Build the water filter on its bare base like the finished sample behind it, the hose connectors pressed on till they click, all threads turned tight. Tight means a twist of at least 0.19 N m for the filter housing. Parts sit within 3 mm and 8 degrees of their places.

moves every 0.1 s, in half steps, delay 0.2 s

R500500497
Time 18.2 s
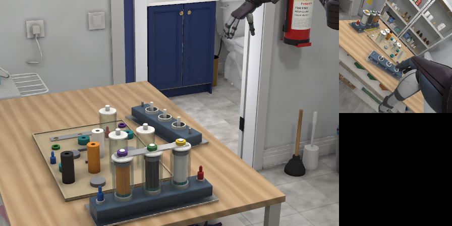C522 R571620749500600500411500454081t513490603i518589604m503590605r489590602l476588586e652583786

hold
Ri501500500r500491501l500498501
Rm501500500r500464495l502480506
Ri502500500m502500500r502446473l505455497
Rr502455456l506448474
Rl504466460
Rr501496480l502488467
Rl500499487
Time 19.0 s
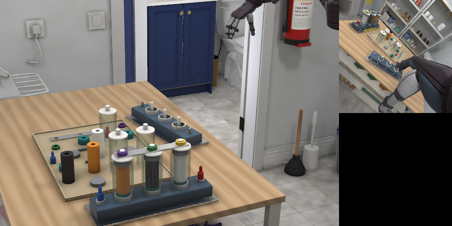C522 R571620749500600500411500454081t513490603i519589604m505590605r491537579l480544584e652583786

Rr500501496l500500496
R497500492500498500500r500501496l500501498
R491502482498492501500l500501498
R480508460496482501500r500500499
R470514433492470503500e441520501
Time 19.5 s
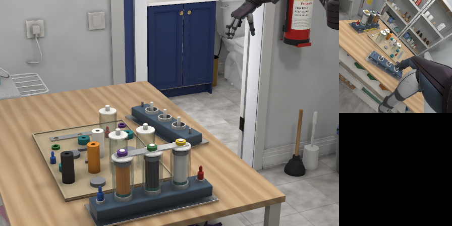C522 R571620748500600500411500454081t513489603i520589604m505590605r492534557l482532551e652583786

R461518407491460504500e416528498
R456516381488450507500e397534492
R458514357487440510500e381526481
R465510339486434511500e370522469
R476506331488432514500e365516456
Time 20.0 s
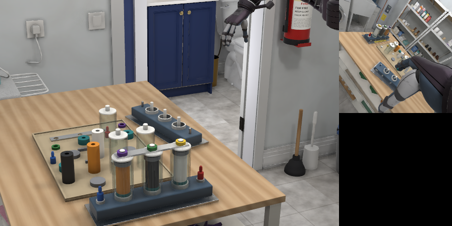C522 R564623732498600493426494433081t513489603i520589604m505590605r492534556l482533550e636587786

R488500327489430516500
R502496332492432516500
R512494342492436516500
R519492358493444518500
R526494381495452516500
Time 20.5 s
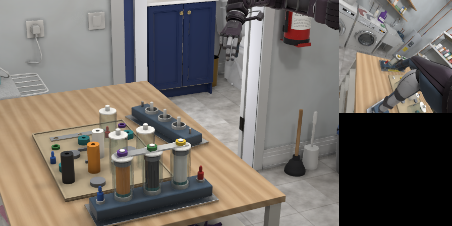C522 R558624692495598482475481405081t513489603i520589604m505590605r492534556l482533550e605591774

R527494405497462512500
R523496431497472510500
R516498458499484506500
R508498481500492503500
hold
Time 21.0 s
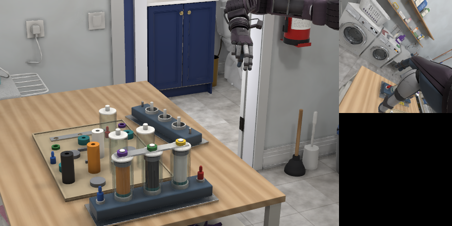C522 R563623665492597476514478404081t513489603i520589604m505590605r492534556l482533550e586592758

hold
hold
hold
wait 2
R503500498
R505500496
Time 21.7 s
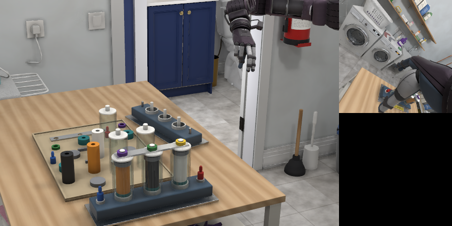C522 R564623663491597476518478404081t513489603i520589604m505590605r492534556l482533550e585592756

hold
R503498498
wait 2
R493506510504504499500t500510501i500492501m500489500
R482514526509510498500t500512501m500488500
R471532541514516495500t500507501
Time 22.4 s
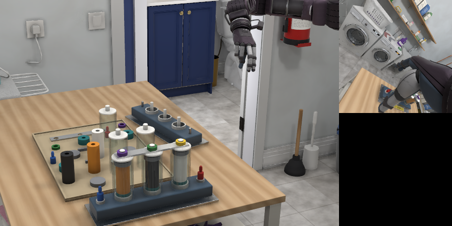C522 R564623662492597476518478404081t513490603i520589604m505589605r492534556l482533550e585592756

R464550549515520494500t500504500i500495500m500496500
R459562555517522492500t500505501m500498500
R456566558518524491500t501520500i500491501m500491499r500500498l501500498
R457564557517524490500t500507501i500497501m500496500r500500499l500500499
R461560551517522490500t500496499i500501500m500502500r500500501
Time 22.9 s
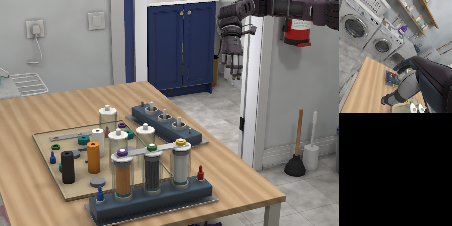C522 R555633674494599488503488401063t513502605i520578605m505577605r492534556l482533550e588594759

R470550540512516493500i500503499r500500501l500500501
R479540526509512496500
R491522512m500501500
R500508503
hold
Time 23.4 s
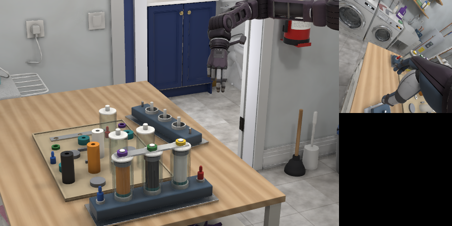C522 R548646685500600499488499401062t513502604i520577605m505577605r492534556l482533550e589596760

hold
B500499501
B500495503
B501489505
B501482508
B501476511
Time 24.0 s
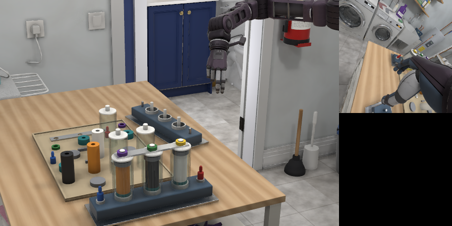C522 R547647685500600500488500401063t513502604i520577605m505577605r492534556l482533550e588596760

B502471514
B503466516
B503462519
B503457521
B503452523
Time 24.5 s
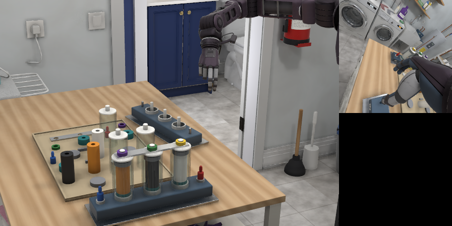C522 R540647691500600500492500400063t513502604i520577605m505577605r492534556l482533550e578596768

B503449525
B504445527
B505443527
B505440528
B504440529
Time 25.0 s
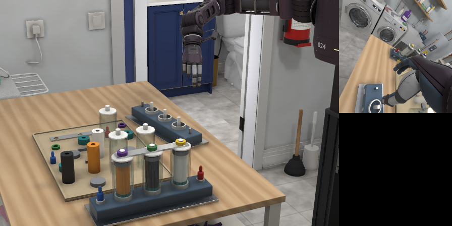C522 R526647700500600500501500400063t513502604i520577605m505577605r492534556l482533550e557596780

B504438530
B505438530
B505438530
B505439530
B505441529
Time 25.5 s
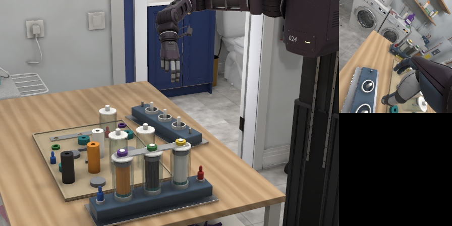C522 R508647710500600500511500401063t513502604i520577605m505577605r492534556l482533550e530596793

B505442528
B504444527
B503448525
B503452524
B503455522
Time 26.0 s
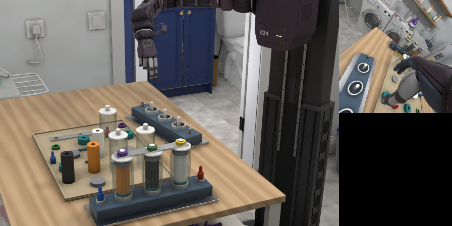C522 R488647718500600500522500402063t513502604i520577605m505577605r492534556l482533550e501596803

B503460520
B503465517
B502470514
B502475512
B501481509
